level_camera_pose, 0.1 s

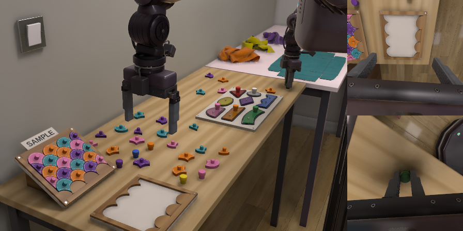R 523 587 1706, 0 100 0, 13 0 -99, 18. L -48 373 815, 0 100 0, 84 0 -54, 110. Base. Camera 609, 1 40 92, 100 -1 0
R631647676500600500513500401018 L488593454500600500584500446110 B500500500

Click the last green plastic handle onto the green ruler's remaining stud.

R631646677500600500513500401000 L488593454500600500584500445110
